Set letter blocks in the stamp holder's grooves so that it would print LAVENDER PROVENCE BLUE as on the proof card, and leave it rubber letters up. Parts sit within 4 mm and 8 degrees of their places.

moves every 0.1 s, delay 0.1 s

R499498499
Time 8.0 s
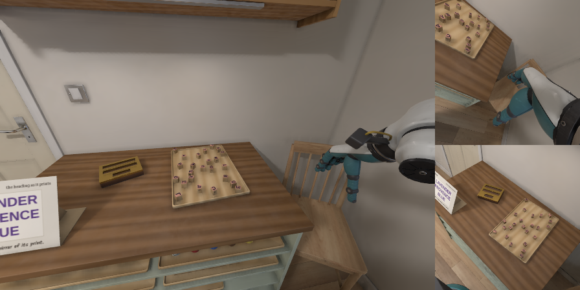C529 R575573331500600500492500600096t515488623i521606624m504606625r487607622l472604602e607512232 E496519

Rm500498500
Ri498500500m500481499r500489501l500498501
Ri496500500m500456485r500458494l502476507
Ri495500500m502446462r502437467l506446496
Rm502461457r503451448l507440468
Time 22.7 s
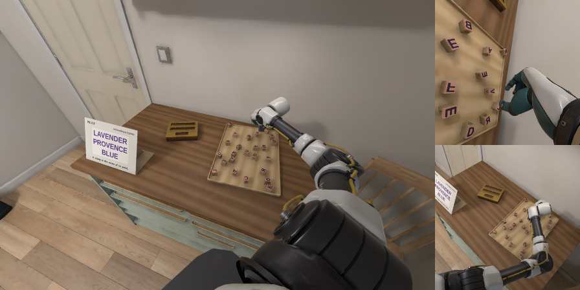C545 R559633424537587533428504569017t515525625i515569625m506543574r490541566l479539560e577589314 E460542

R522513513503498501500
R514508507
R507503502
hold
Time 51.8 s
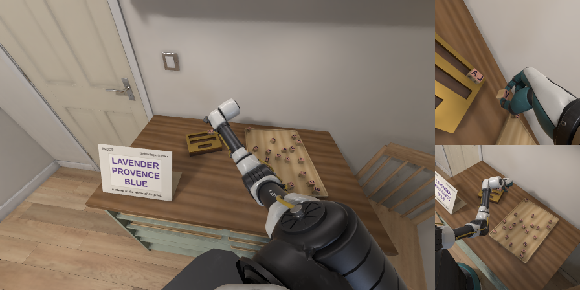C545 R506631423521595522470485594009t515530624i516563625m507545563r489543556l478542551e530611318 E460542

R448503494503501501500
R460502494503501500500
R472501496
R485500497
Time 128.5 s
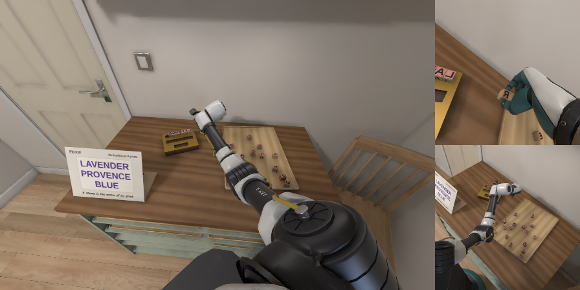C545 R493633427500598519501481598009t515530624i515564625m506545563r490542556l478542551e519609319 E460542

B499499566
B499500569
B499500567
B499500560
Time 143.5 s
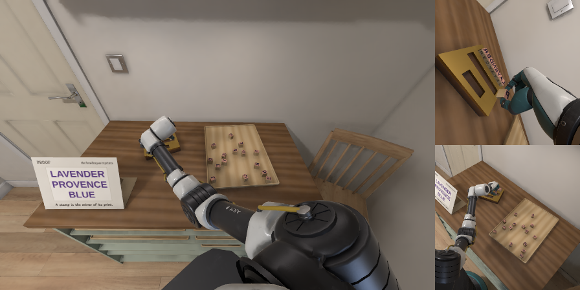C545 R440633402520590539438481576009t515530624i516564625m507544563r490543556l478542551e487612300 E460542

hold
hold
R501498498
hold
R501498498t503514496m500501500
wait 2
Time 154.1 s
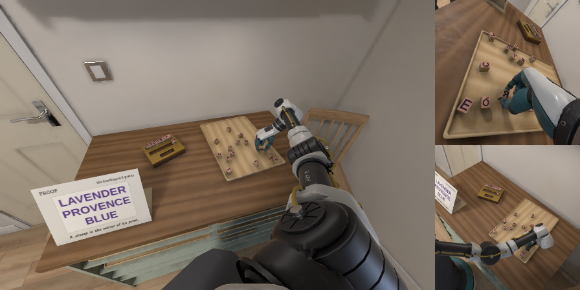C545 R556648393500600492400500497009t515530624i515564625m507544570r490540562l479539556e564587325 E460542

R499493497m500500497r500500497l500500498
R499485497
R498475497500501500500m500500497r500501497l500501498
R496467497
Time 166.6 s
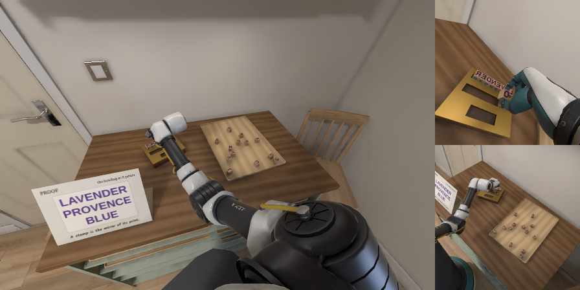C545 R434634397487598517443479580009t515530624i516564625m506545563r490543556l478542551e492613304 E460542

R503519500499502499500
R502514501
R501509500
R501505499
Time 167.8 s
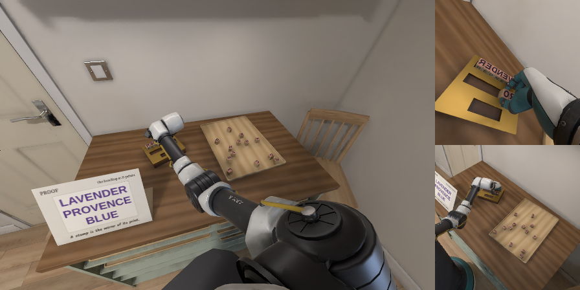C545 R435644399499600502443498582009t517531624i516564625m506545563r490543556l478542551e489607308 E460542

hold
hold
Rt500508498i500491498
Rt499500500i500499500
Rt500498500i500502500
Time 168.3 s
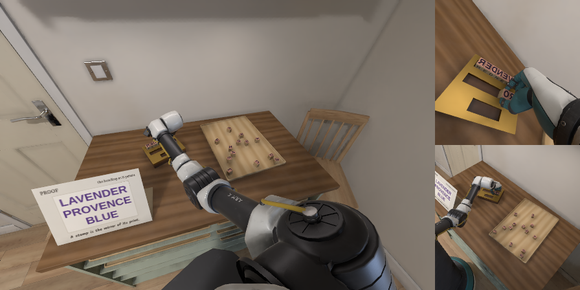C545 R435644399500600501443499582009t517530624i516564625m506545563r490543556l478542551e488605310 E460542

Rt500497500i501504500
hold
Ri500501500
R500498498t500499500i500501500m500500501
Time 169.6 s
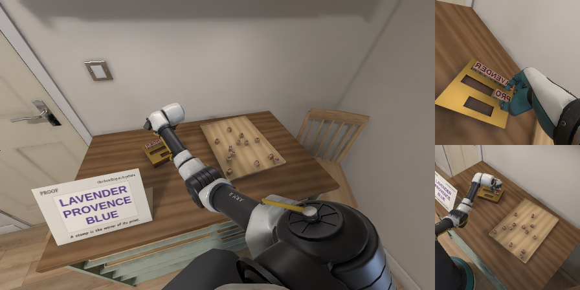C545 R439634398500600501440499580017t516525624i516569626m506544570r490540561l479539556e491605311 E460542

R554497493498482501500m500500502
R558499492498480501500r500500502l501500502
R559500492498479501500m500500502
R560501492498478501500r500500501l500500502
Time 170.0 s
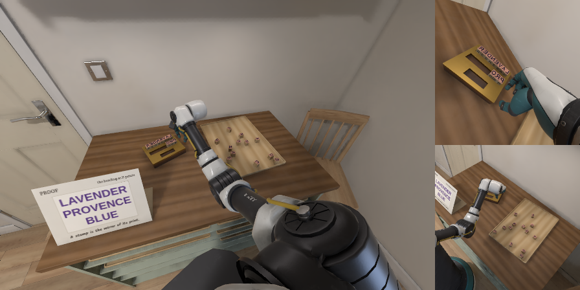C545 R457633396499600500424499565017t516524624i516570626m506544573r490540565l479539558e509612314 E460542

R561503492497479501500
R561504492497479501500l500500501
R560505492497480501500
R560506492497479501500
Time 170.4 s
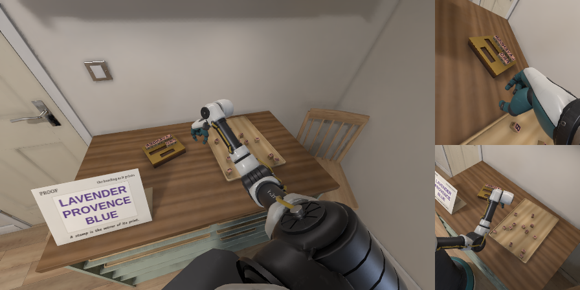C545 R480634393499600497409500541017t516524624i516570626m506543574r490540566l478539560e535611318 E460542

R559508492497480501500
R557508493498480501500
R553508494498482500500
R547507494498484500500
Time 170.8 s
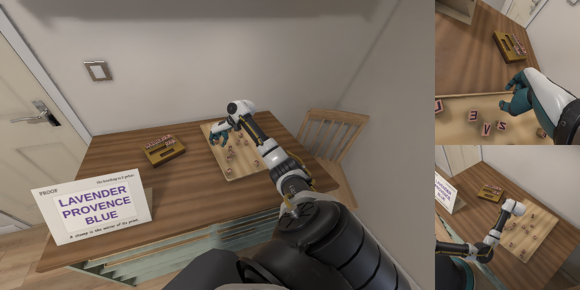C545 R505638390499600494401500512017t516524624i516570626m506543574r490540566l479539560e558600320 E460542

R536506494498488500500
R525503495499492500500
R514501497499495500500
hold
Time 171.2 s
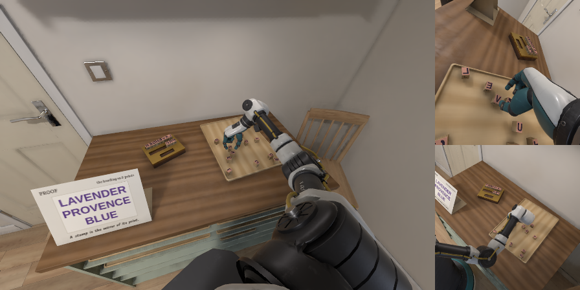C545 R517641389500600492400500498017t516524624i516570626m506543574r490540566l479539560e562597320 E460542

hold
hold
hold
R499502497
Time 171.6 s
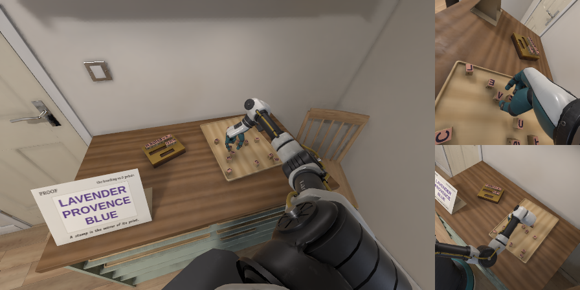C545 R518641389500600491400500496017t516524624i516570626m506543574r490540566l479539560e562597320 E460542

R498507496
R497511495
R498511496
R500511497
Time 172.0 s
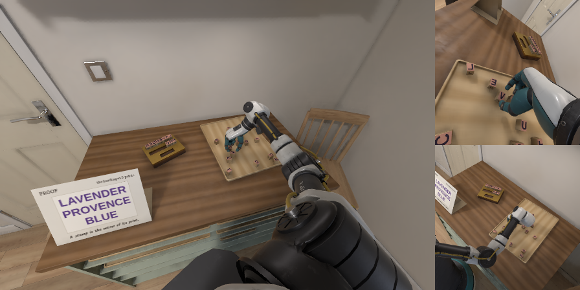C545 R518644388500600491400500496017t516524624i516570626m506543574r490540566l479539560e562598320 E460542

R500510498t499504500i499495500
R500507498
Rt500504500i500494500
R500500498t500504500i500495500
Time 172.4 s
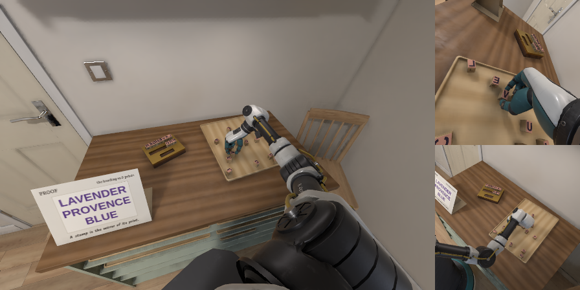C545 R518648388500600491400500496012t515528624i515566626m506543574r490540566l479539560e561600319 E460542

Rt501500500i500498499
Rt500506498i501492497m500500499r500500499l500500499
Rt501513496i502486495m500500497r500500497l501500497
R500498499t502518495i503484495
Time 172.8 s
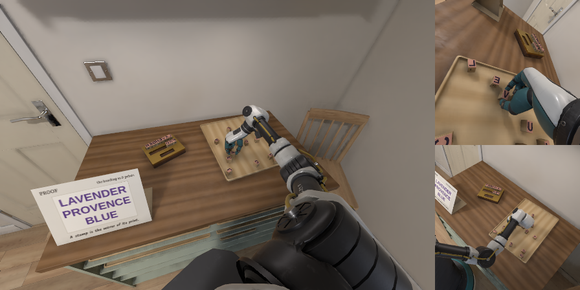C545 R518649388500600491400500496010t515528624i515563625m507544573r490540565l479539558e561600319 E460542

Rm500500497r500500497l501501497
Rm500500497r500500497
Rt501516495i502484495m500500497r500500497l500500498
R499496498m500500497r500500497l500500498
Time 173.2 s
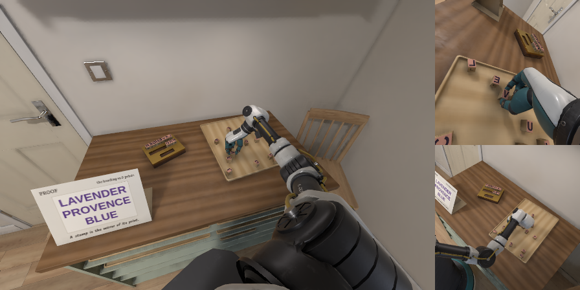C545 R518649388500600491400500496009t515529624i516563625m507544569r490540561l479540555e561600319 E460542

R500489498
R500481499t502515495m500500497r500501497l500501498
R498471499
R493466499500502500500m500500497l500501498
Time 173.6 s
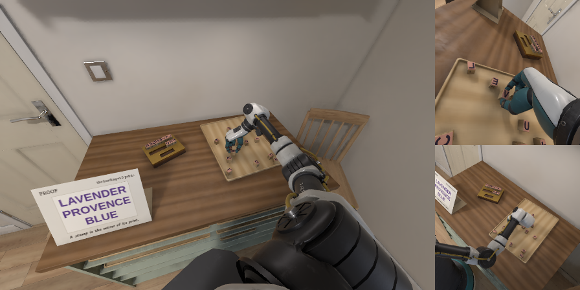C545 R518644388500600491400500496009t515529624i515563625m507544566r490541558l479540553e562599319 E460542

R484467500500505501500m500501498r499501499
R472474501500509502500
R459482502500513503500
R449489502500516503500m500500499r500501499l500501499
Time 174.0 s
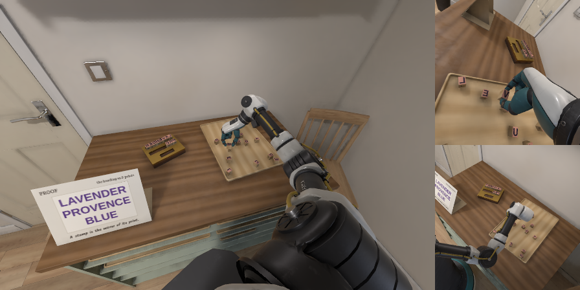C545 R510634388498600491400498504009t515529624i515563625m507545563r490542557l478541551e563596320 E460542

R443493503500518503500
R439494503501519504500
R439495503502520504500
R438496503502520504500
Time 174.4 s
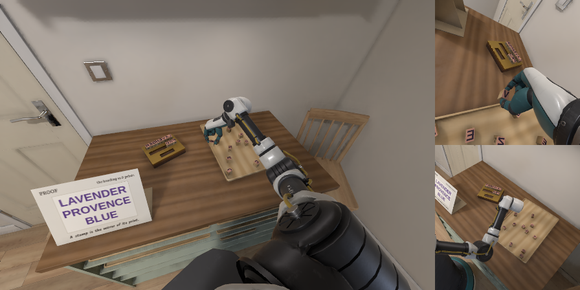C545 R486631390491599493405493531009t515529624i515563625m507545562r490543556l478542551e547607319 E460542

R439497503502520503500
R438498503502519503500
R439501503503519503500
R439502503503520503500
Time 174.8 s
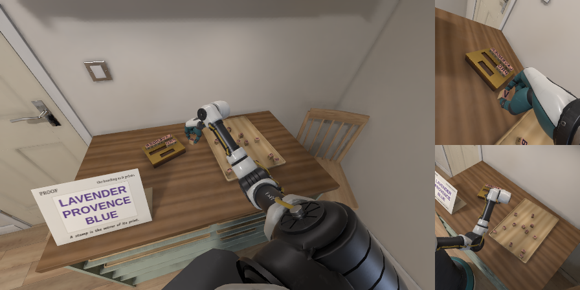C545 R465631392486599497415489551009t515529624i515563625m507545562r490543556l478542551e530613317 E460542

R439503502503520503500
R442503502503519502500
R448504501503516502500
R457504501503514501500
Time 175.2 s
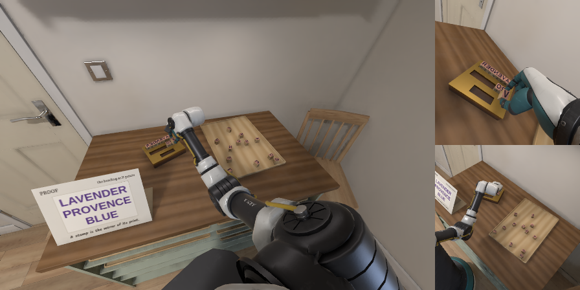C545 R440633394482598505433484572009t515529624i515563625m507545562r490543556l478542551e501614308 E460542

R469503501503510501500
R479501500502507501500
R490500500
hold
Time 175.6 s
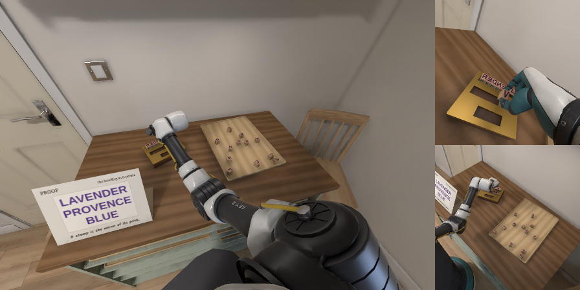C545 R431634395481598508441482578009t515529624i515563625m507545562r490543556l478542551e493612305 E460542

hold
hold
R502507499502499500500
R503515500502498500500
R503519500502498500500
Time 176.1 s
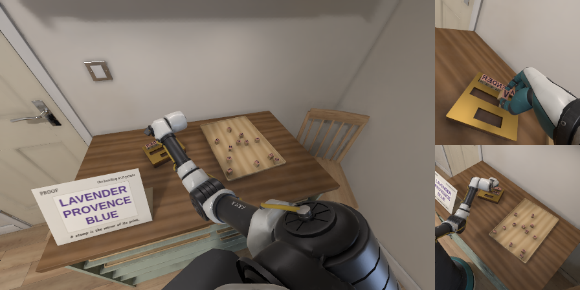C545 R431634395481598509440481578009t515529624i515563625m507545562r490543556l478542551e493612305 E460542

R502515500
R501510499
R501505498
R501502498499500500500
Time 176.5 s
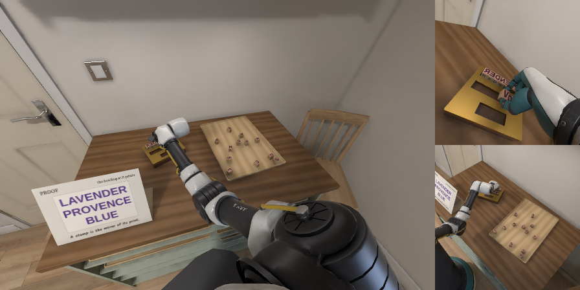C545 R432642395481598511439480577009t515529624i515563625m507545562r490543556l478542551e495614304 E460542

R501501497498500498500
R500502500495500496500
R499502502492500493500
R499503503490500492500
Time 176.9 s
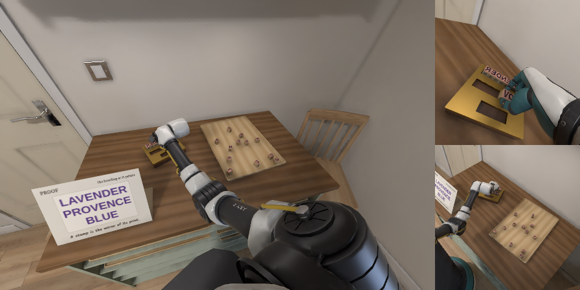C545 R432643395483598508439483577009t515530624i515563625m507545562r490543556l478542551e494613305 E460542

R499502503491500492500
R499500501494500495500
hold
hold
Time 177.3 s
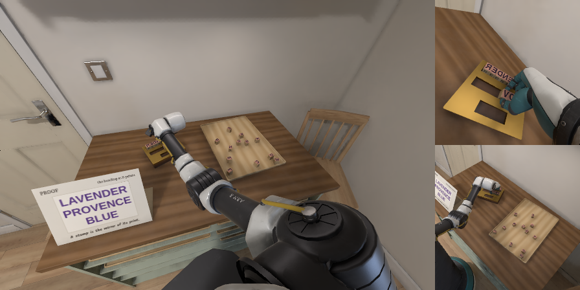C545 R432644396492600496438498578009t516530624i515563625m507545562r490543556l478542551e490605310 E460542

hold
Rt500508498i501492497
Rt500499500i500499500
Rt500498500i500502500
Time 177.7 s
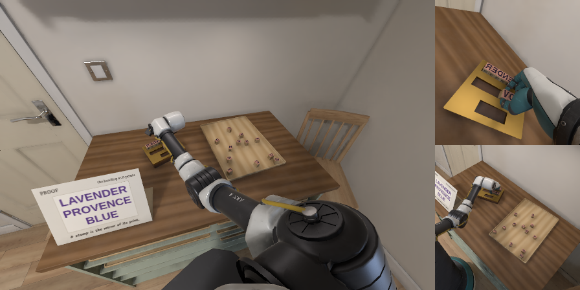C545 R432644396492600496438499578010t516529624i515564625m507545562r490543556l478542551e489605310 E460542

Rt500497500i500504500
Ri500503500
Rt500498500
R500495499t500499500i500502500m500499505r500500503l500498504
R500488499m500499507r500499504l500499503
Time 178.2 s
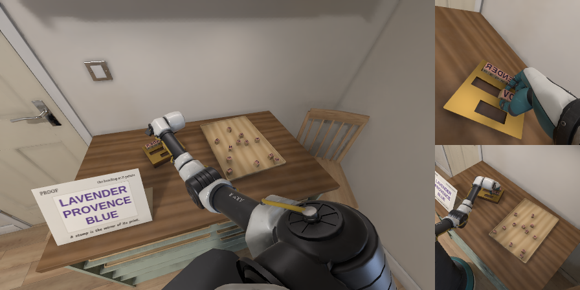C545 R432644396492600496438499578015t515526624i515567625m507545563r490543556l478542551e489605310 E460542

R501480499i500501500m500499507r500499503l501497504
R503474498500499500500t500499501m499500506r500497504l501498503
R510474496500496499500t500498501i500501500m500500502r500498504l501498503
R520478494500492499500m500500502l500500502
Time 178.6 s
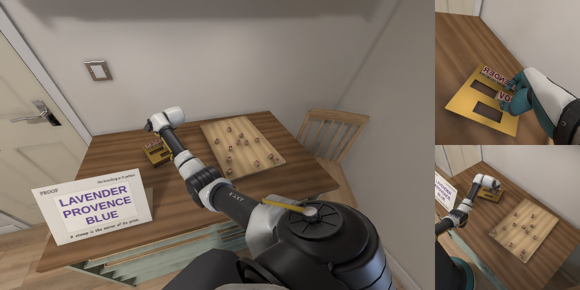C545 R433637396492600496437498578016t515525624i515569625m506543572r490540562l479539556e490604311 E460542

R533485492500487500500m500500502r500500502l501500502
R544492490500482500500r500500502
R552497489499479500500l500500502
R555500487499477500500r500501502
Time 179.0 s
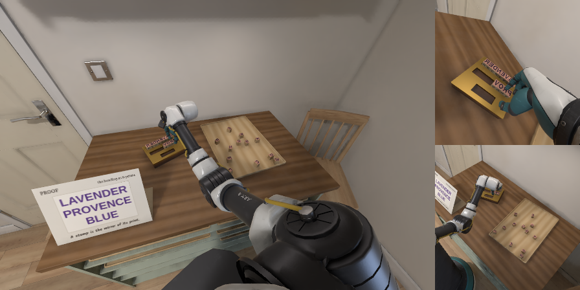C545 R446633393494600495424498565018t515524625i515570625m506543573r490540565l479538558e499609313 E460542

R557500487499476500500l500501501
R557501486499476500500m500500501
R558502487499476499500
R559504487499476499500
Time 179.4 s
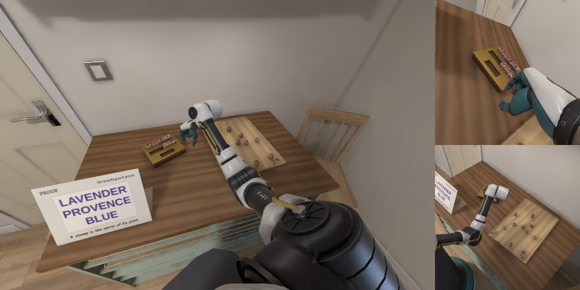C545 R467634389496600493408499539018t515524625i515570625m506543574r490540566l479539560e521612317 E460542

R558505487499476500500
R559507486499476500500
R557508487499477500500
R556509487499477500500
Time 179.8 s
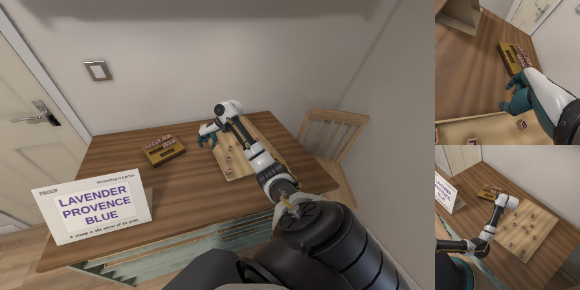C545 R489636384499600492400500508018t515524625i515570625m506543574r490540566l479539560e544608319 E460542

R551508488499479500500
R546507489499481500500
R536505492500486500500
R525504494500490500500
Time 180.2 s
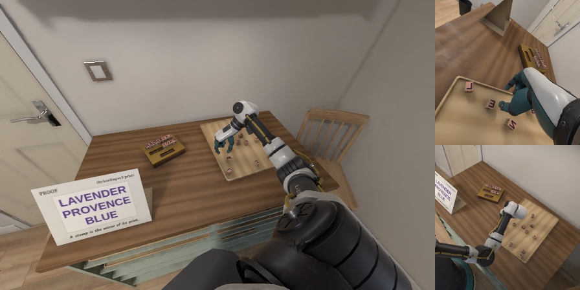C545 R508640380501600492402500482018t515524625i515570625m506543574r490540566l479539560e559601319 E460542

R514502496500494500500
hold
R501498498
hold
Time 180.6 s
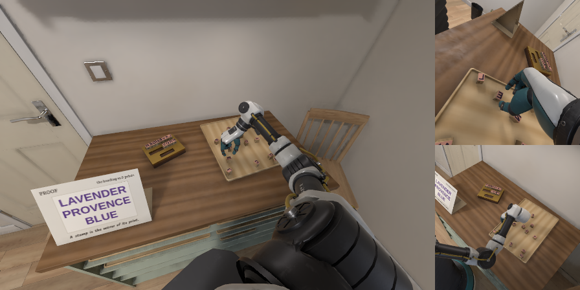C545 R513641379502600492403500475018t515524625i515570625m506543574r490540566l479539560e563599318 E460542

hold
R499503497
R497508495
R497511495
R499511496
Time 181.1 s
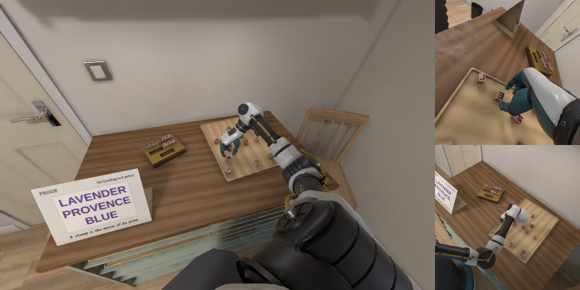C545 R512643378502600492403500475018t515524625i515570625m506543574r490540566l479539560e562600318 E460542

R500511498
R500510498t500506500i500495500
R500506498
R500503498t500506500i500495500
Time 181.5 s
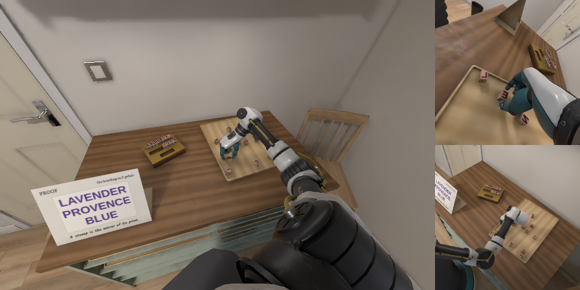C545 R512648378502600492403500475014t515526625i515568626m506543574r490540566l479539560e562602317 E460542

Rt500505500i500495500
Rt500503499i500497499
Rt500509497i501491497m500501498r500500498l500500498
Rt501515495i502485495m500500497r500500497
Rt501517495i502484495m500500497r500500497l501500497
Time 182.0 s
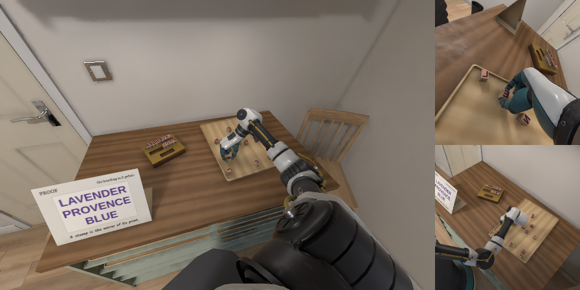C545 R512648378502600492403500475009t515530624i515564625m506544573r490540565l479539558e561602317 E460542

Ri503483495m500500497r500500497
Rm500500497r500500497l501501498
R499493499t502517495m500500497r500500497l500500498
R499485499i502484495m500500497r500500497l500500498
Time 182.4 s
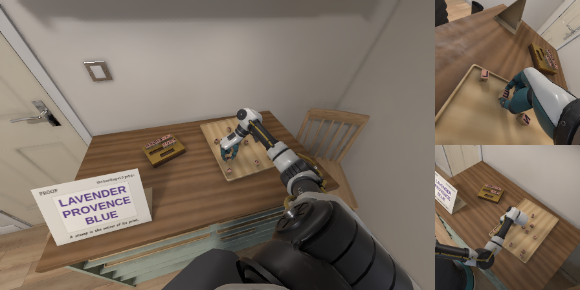C545 R512649378502600492403500475008t515530624i516564625m507544569r490540561l479540556e561602317 E460542

R499475499
R497467499500501500500m500500497r500501497l500501498
R490466500500504500500
R479471502499508501500m500500497l500501498
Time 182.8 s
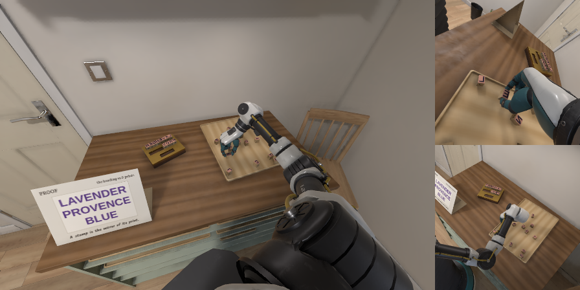C545 R512639378502600492403500475008t515530624i516564625m507544566r490541558l479540553e563599318 E460542

R466479504499513502500m500501498r499501498
R455486506499517503500
R447491507500520504500
R442493508501522504500
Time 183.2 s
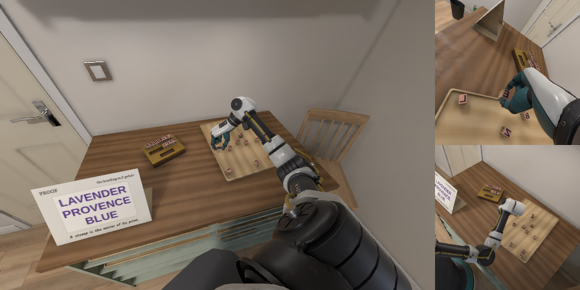C545 R498632380498600490400497493009t515530624i516564625m507545563r490542556l478541551e559601319 E460542

R440495508501524504500
R440496508501524504500
R440497508502524505500
R440498507502523504500
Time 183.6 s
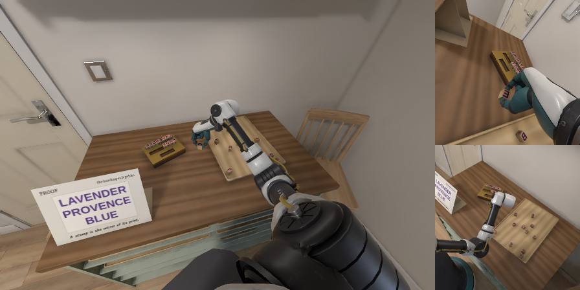C545 R475631384490599493403492524009t515531624i516564625m507545563r490542556l478541551e542610318 E460542

R439500507503523504500
R440501507503523503500
R440503507503524503500
R441503507503524503500
